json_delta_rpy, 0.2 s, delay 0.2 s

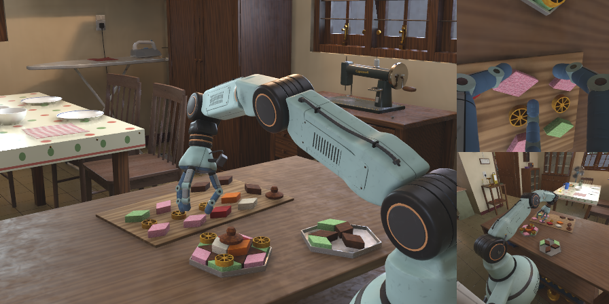R -181 -617 61, 40 13 -91, 69 -69 20, 60, tips 0 -38 147, 32 18 146, -33 19 147. Base. Camera 846 243 551, -78 -57 -25, -59 81 -1

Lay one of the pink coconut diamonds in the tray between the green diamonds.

{"arm": {"position": {"x": -2.4, "y": -1.3, "z": -3.8}, "rotation": {"roll": -0.6, "pitch": 0.3, "yaw": 0.1}}}
